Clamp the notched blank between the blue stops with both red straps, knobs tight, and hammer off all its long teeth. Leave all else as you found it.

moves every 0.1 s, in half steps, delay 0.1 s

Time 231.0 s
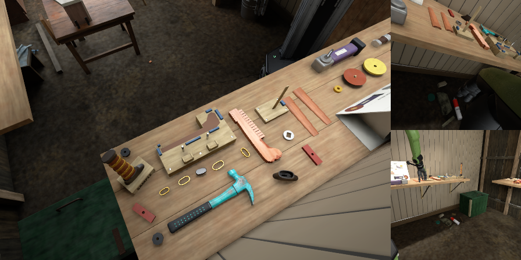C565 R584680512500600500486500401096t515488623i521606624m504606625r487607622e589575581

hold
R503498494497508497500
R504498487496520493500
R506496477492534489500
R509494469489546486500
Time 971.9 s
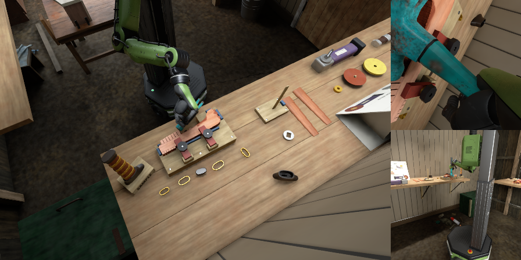C565 R483663329452534419587527460000t534565602i521542563m505540564r490537560e431656420

R490502497e495516496
Re493514496
R490500493i500504496
hold
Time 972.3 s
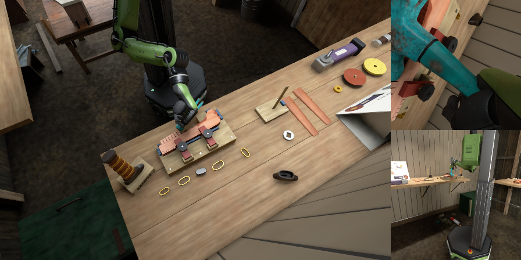C565 R483663329452535419588527460000t534565602i520542563m505540564r490537560e430655420

hold
R540484540507500483500
R613454612523506453500
R662416676535510429500m500509499
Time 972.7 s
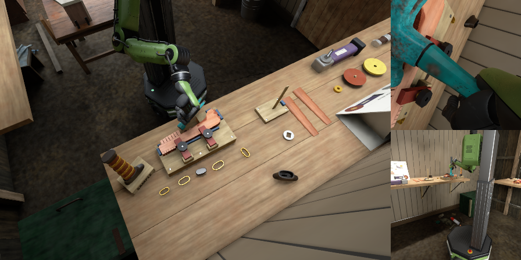C565 R492660338456546423590516459000t534565602i521542563m505540563r490537558e436658421

R663392705541508423500
R576442604520500464500e574514519
R450536427486492531500e452496485
R345614303464484581500e364482467
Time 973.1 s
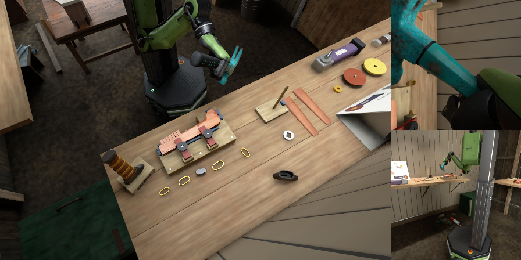C565 R511648361470565430591497458000t534565602i520541563m506540563r490537558e453661426

R290622283461478595500e335454472
R314590348471478579500e370454486
R478506491496494511500e481498500
R497488491496498499500r500505488
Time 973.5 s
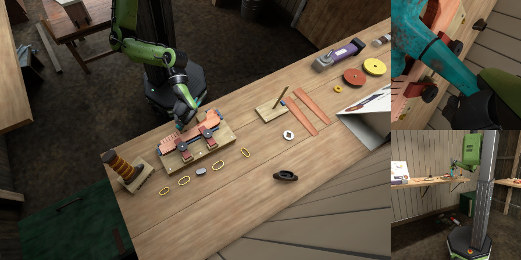C565 R484664331454532417588530463000t534565602i521542563m506540564r490537560e429655421

R489488482r500506490
hold
R489496496
hold
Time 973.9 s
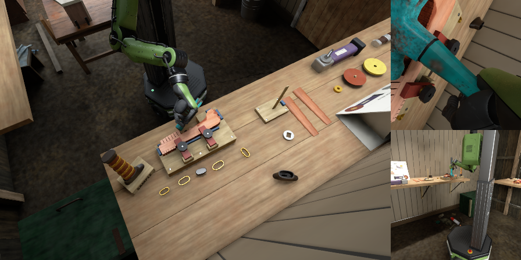C565 R483663330454533417588528462000t534565602i521542563m506540564r490537560e429655421

R501492503501498498500
R568466564516506469500i500504497
R636430634532514439500r499506490e610536518
R668396690542516421500m499510499e651544525
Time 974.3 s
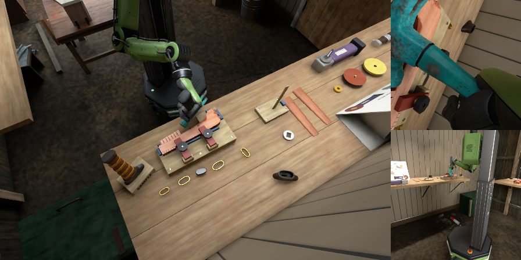C565 R491660337457545422590518461000t534565602i521542563m506540563r491537558e432655422

R641402683541514431500e649534526
R529474534509502490500r499506492e537506503
R406572367477488553500e414486479
R317626286463480589500e343468471
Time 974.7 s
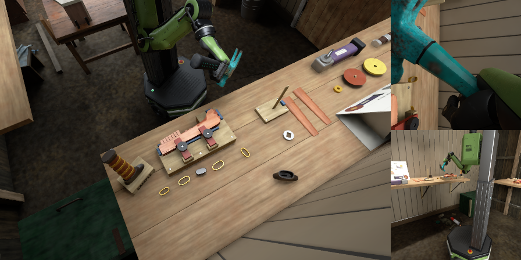C565 R504653351462557427591507458000t534565602i521541563m505540563r490537558e445659423

R278620296463474595500e339452478
R372560402480484557500e411472490
R542484545510504488500m499510498r499505488e528520505
R494490479497498495500e485490495 B500500499
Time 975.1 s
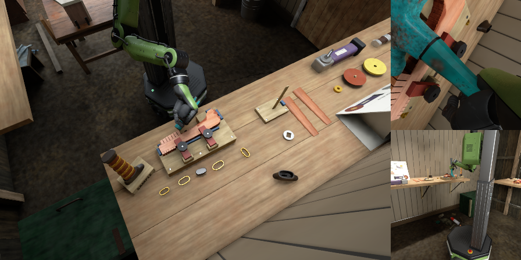C565 R483666331452533419586535463000t534565602i521542564m505540564r490538560e431654421

R466486455i500504495r500506491e469478492
Re470488496
Rm500509499
hold
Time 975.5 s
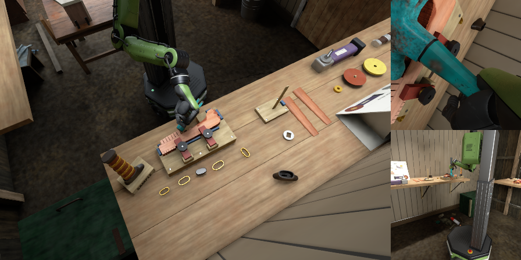C565 R484663329454533418588529463000t534565602i521542563m505540563r490537560e431653421

R513488513504500493500
R582456579517508461500
R641416642530514432500
R662388689540518421500r499506491e643536525
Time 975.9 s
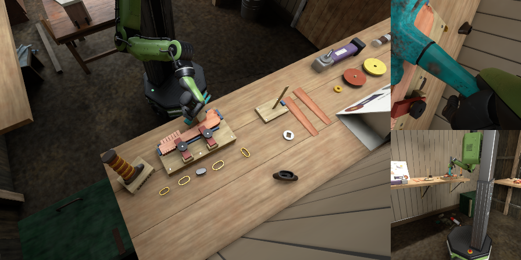C565 R494659338458547423590516460000t534565602i521542563m505540563r490537559e434655422

R608414640530512445500i499504495e611528515
R487516483499498510500e494514494
R373600335471484569500e385482478
R295632290463476595500e337462477
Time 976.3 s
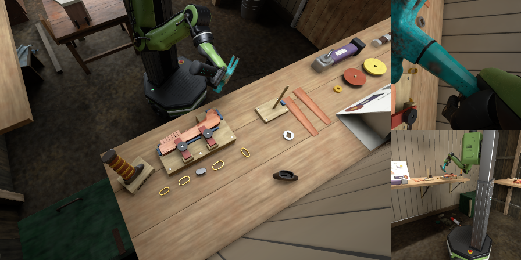C565 R500656344459553425590511459000t534565602i520541563m505540563r490537558e442657422

R280608321466472592500i500504496e350450483
R422532449487488534500e443484494
R503492499499498497500r499504487
R486484479496498499500r499506490
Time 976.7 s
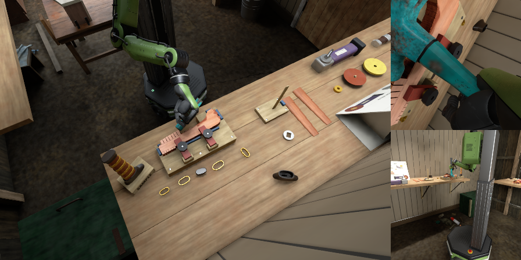C565 R484664329454534418588529462000t534565602i520542563m505540563r490537560e430653421

hold
R489496496
hold
R493496496499496502500
